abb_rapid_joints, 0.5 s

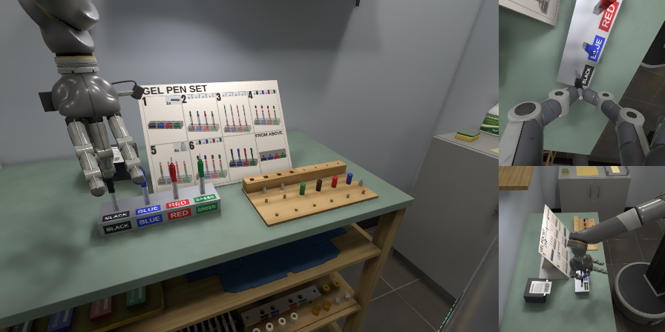R joints -38 64 -46 73 23 80 144, 695 142 148, -9 0 -100, -100 0 9, 4, tips 0 -18 176, 30 125 157, 0 10 177, -30 125 157. Torso joints 868. Camera 169 194 389, 69 -56 -46, -62 -79 3
MoveAbsJ [-37.8,63.6,-46.5,72.9,23.2,79.8,144.5], vmax, fine, tool0;
g_MoveTo 4.4;
Set_thumb [0.0,-17.6,176.3];
Set_index [30.3,124.6,156.7];
Set_middle [0.0,10.1,176.7];
Set_ring [-30.3,124.5,156.8];
Set_torso [867.5];

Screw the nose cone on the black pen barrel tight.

MoveAbsJ [-38.7,64.7,-48.9,73.3,26.4,81.1,155.1], vmax, fine, tool0;
g_MoveTo 0.0;
Set_thumb [0.0,-10.5,173.6];
Set_middle [0.0,0.1,172.2];
Set_ring [-30.3,125.2,157.4];
